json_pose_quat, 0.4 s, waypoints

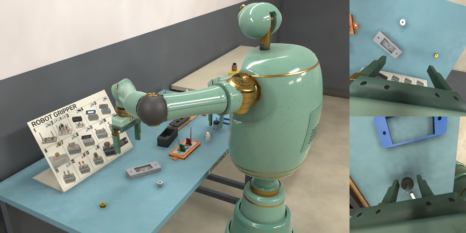R 355 -248 32, 0 -1 -100, -100 -3 0, 48. L 431 361 187, 1 0 -100, 0 100 0, 110. Base. Camera -373 1303 845, 49 -77 -41, -85 -53 -2
{"right": {"position": [0.355, -0.248, 0.032], "rotation": [0.005, 0.717, -0.697, 0.004], "gripper": 0.048}, "left": {"position": [0.431, 0.361, 0.187], "rotation": [0.004, 0.000, 1.000, 0.000], "gripper": 0.110}, "base": [0.000, 0.000, 0.000]}

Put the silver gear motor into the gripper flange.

{"right": {"position": [0.355, -0.248, 0.034], "gripper": 0.016}}
